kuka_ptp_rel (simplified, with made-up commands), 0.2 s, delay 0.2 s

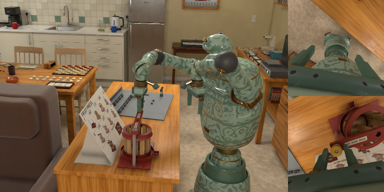R joints 121 7 -102 70 -104 107 -123, 559 -16 220, 1 -1 -100, 52 86 0, 41. L joints 147 24 -105 136 147 -79 121, 288 73 226, 0 0 -100, 0 -100 0, 110. Torso joints 252. Base. Camera 1010 1388 832, -30 -89 -35, -95 31 2

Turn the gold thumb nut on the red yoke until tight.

R: PTP_REL {A1 0.25, A2 -0.27, A3 -0.39, A4 -0.23, A5 0.36, A6 -0.07, A7 -5.53}
